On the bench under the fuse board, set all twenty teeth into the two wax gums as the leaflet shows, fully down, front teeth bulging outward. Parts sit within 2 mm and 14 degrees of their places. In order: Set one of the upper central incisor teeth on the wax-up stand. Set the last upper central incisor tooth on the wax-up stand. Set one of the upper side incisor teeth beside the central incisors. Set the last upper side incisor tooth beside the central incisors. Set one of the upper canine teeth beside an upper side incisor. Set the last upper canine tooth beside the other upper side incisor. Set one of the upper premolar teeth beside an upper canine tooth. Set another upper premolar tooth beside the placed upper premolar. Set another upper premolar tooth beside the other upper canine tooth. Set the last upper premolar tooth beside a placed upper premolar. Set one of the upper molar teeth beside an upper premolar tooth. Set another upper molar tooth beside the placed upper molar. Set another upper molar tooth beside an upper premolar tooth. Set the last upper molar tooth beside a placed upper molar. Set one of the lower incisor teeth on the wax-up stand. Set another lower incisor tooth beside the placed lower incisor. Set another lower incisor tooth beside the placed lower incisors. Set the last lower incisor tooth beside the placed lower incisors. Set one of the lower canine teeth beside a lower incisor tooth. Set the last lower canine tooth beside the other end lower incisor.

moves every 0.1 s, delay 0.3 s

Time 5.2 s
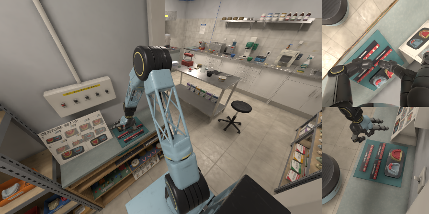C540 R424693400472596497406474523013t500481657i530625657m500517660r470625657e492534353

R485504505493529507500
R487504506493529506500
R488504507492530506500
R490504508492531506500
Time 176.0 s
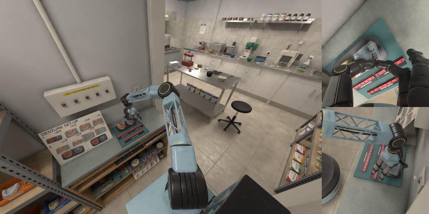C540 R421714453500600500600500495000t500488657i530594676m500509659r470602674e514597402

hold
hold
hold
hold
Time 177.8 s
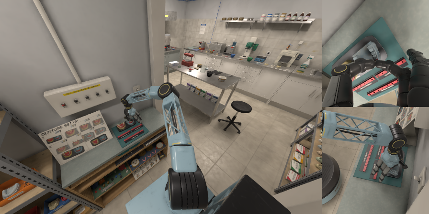C540 R421715453500600500600500495000t500488657i530594676m500509659r470602674e514597402

hold
R501500500
hold
R501500499
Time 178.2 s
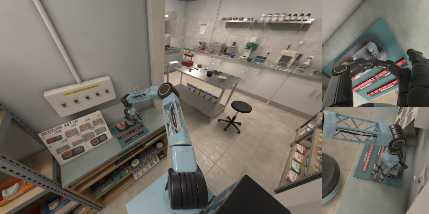C540 R421715453500600500600500495000t500488657i530594676m500509659r470602674e514597402

hold
R500502499
R499503500
hold
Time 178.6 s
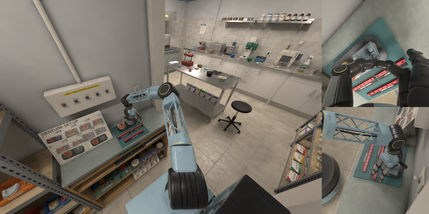C540 R422715453500600500600500495000t500488657i530594676m500509659r470602674e514597402

hold
hold
hold
hold
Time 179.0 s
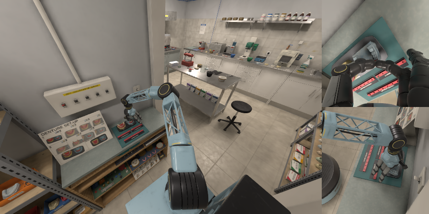C540 R421715453500600500600500495000t500488657i530594676m500509659r470602674e514598402

R501501500500501500500t500503498m500495497r500503498
R501501500500502500500t500501500m500499500r500501500
Rt500499500m500501500
Rt500499500
Rt500499500m500501500
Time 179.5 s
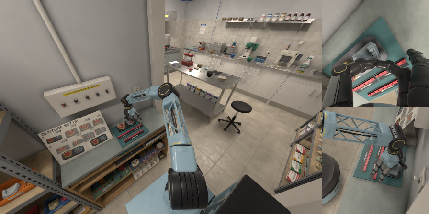C540 R421715453500600500600500494000t500487657i530594676m500509660r470601675e514598402

R499499500t500498500i500502499m500501500r500501499
R499494500t500495500i500506497m500505500r500504498
R500489498500501500500t500498500m500502500r500503498
R502489490500508500500t500501500i500514493r500511493
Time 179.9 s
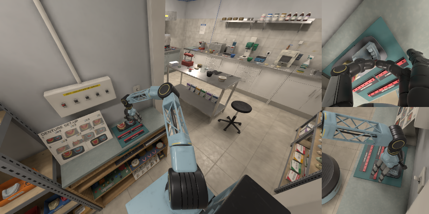C540 R421715453500600500600500493002t500486658i530594676m500511660r470602674e514598402

R503492480500517500500t500502500i500519489r500513491
R503496471500523500500t500501500i500519488r500515489
R504501465500526500500i500514490r500511491
R504507464500528500500i500508493r500506495
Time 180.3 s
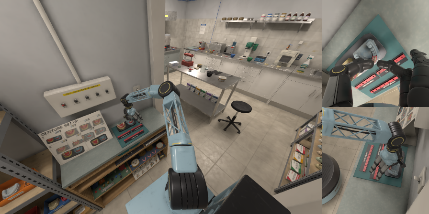C540 R422712448500600500598500481005t500485658i530609669m500513660r470612668e515592400

R504512466499529500500i500505496r500505496
R503516474499527500500i500505496r500504496
R501516484499525500500
R500513492500518499500i500502498r500504497
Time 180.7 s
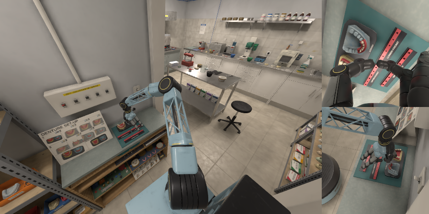C540 R424714434500600500582501443005t500485658i530621661m500513660r470621660e514583397

R500509497500511499500
R500504499500505500500i500502498
Rr500501499
hold
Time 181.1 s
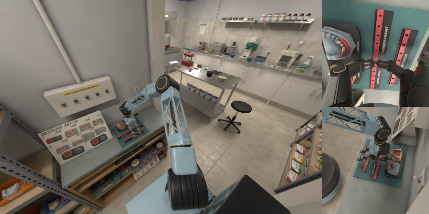C540 R424720429500600500563500422005t500485658i530623659m500513660r470623658e510581396

hold
hold
hold
hold
R500506500
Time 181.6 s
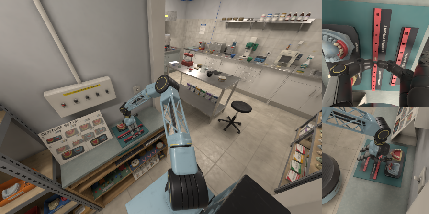C540 R424720429500600500562500421005t500485658i530623659m500513660r470624657e510581396

R499512500
R499512500e495505501
R500507499e496502500
R500502499e499501500
Rt500501500i500502498m500498500e500500500
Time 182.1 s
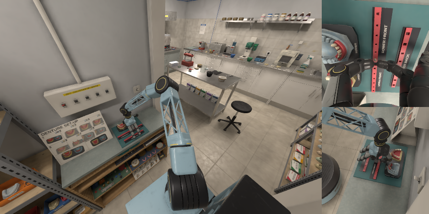C540 R424723429500600500562500421005t500485658i530623659m500513660r470624657e509583396

R500501501500499500500t500504500m500495500
hold
R500500500500499500500t500504500m500495500
Rt500500499m500498499
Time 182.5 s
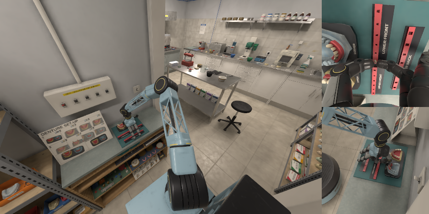C540 R424724429500600500562500422004t500485658i530622659m500512660r470624657e509583396

Rt500502498i500500499m500494496r500495504
Rt500505496i500496503m500490494r500493506
Ri500493506m500490494r500493506
Rt500506496i500493505m500489494r500492506
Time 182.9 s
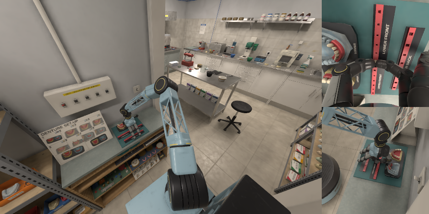C540 R424724429500600500563500422000t500487658i530622660m500510660r470624657e509584396

Ri500495504r500492506
Ri500496503r500492506
Ri500494504r500492505
R500497500i500496503r500492505
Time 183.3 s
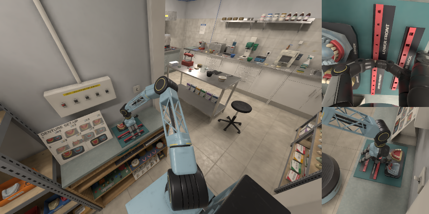C540 R424724429500600500563500422000t500487657i530612667m500509659r470615665e509584396

R500493500t500507496r500492505
R500489501r500492505
R500486501500501500500r500493504
R499482504500509500500
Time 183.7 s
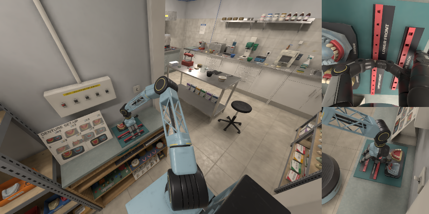C540 R424723429500600500563500422000t500488657i530609670m500509659r470608670e509583396

R497479508500518500500
R494480517500525500500
R491483525500529500500
R488489530500530500500r500498501
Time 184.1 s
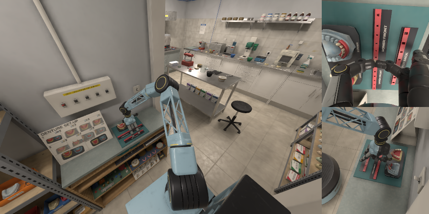C540 R424717430500600500556500417000t500488657i530608670m500509659r470600674e509578394

R486495530500530500500
R486500524500527500500
R489503517500523500500
R493503510501516500500
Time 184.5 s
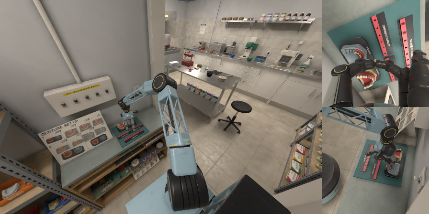C540 R419711441500600500516500401000t500488657i530608670m500509659r470599675e503580394

R496501506501509500500
R499500502501504500500
hold
hold
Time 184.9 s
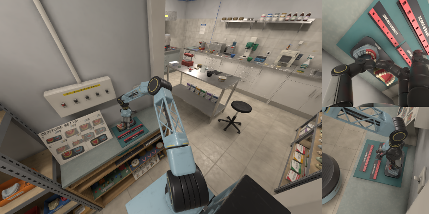C540 R415712447500600499486499401000t500488657i530608670m500509659r470598675e498583394

hold
hold
hold
hold
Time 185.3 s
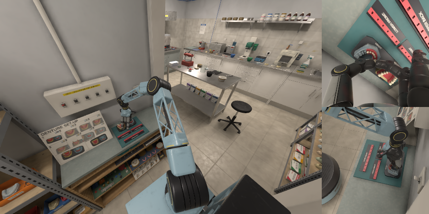C540 R415712448500600500484500401000t500488657i530608670m500509659r470598675e498582394

R499504500
R499508501
R499509501
R500506500
R500504499
R500503500
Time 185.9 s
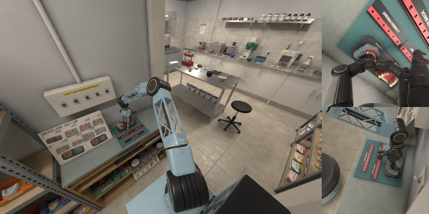C540 R415714448500600500484500401000t500488657i530608670m500509659r470598675e497584394

R500503500
hold
hold
hold
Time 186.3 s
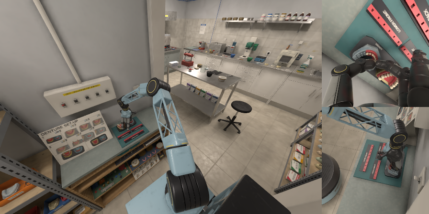C540 R415716448500600500484500401000t500488657i530608670m500509659r470598675e497585395

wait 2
R500500500500499500500t500503498m500495497
Rt500500501m500499500
R500500500500499500500t500499500m500501500
hold
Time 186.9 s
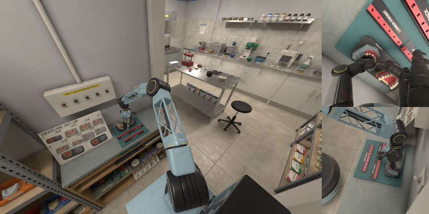C540 R415715448500600500484500401000t500488657i530608670m500509659r470598675e497585395

Rt500498500m500501500
Rt500498500m500501500
R500495500t500495500m500504500
R501488500t500498500m500501500
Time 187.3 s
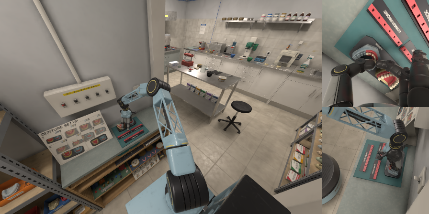C540 R415715448500600500485500401000t500487657i530608670m500511660r470598675e497585395

R502480499500497500500t500495500i500507495m500505500r500511494
R505475497500493500500t500493500i500512491m500507500r500516490
R511470495500490500500t500490501m500511500r500516490
R518469493499489500500t500489500i500510492m500512500r500513491
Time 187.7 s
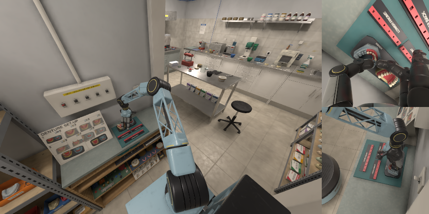C540 R415711448500600500487500401006t500483657i530609670m500513660r470600675e498582394

R523470492499488500500t500488502m500512500r500512490
R525474491499489500500t500488501i500505495m500512500
R520481492500490500500t500487506m500512505r500505496
R514489495500492499500t500492503i500503497r500503497
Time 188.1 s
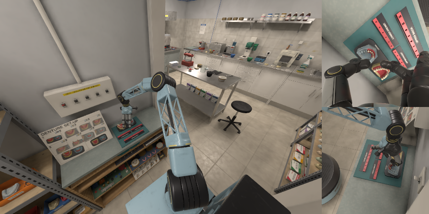C540 R422698445500600500503500400031t500472658i530621660m500526660r470619662e507572391

R507496497499496499500i500505496r500503497
Rr500505496
Ri500504496r500505496
Ri500501499
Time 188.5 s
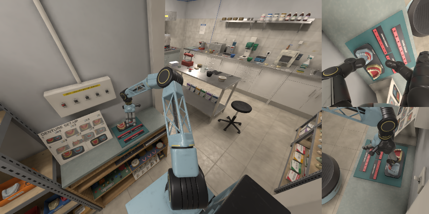C540 R428693443500600500514500401053t500461661i530621660m500537665r470619662e514567388

Rr500504496
Rt500499501
hold
hold
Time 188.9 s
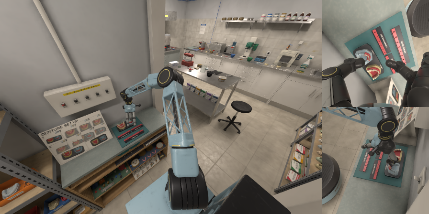C540 R428693443500600500514500401054t500461662i530625657m500538665r470623659e514567389

hold
hold
hold
hold
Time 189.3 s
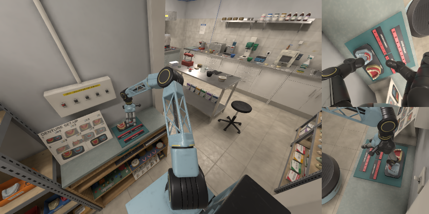C540 R428693443500600500514500401055t500460663i530625657m500538665r470624657e514567389

hold
hold
hold
hold
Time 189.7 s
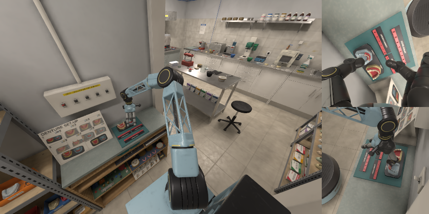C540 R428693443500600500514500401055t500460663i530625657m500538665r470625657e514567389

done
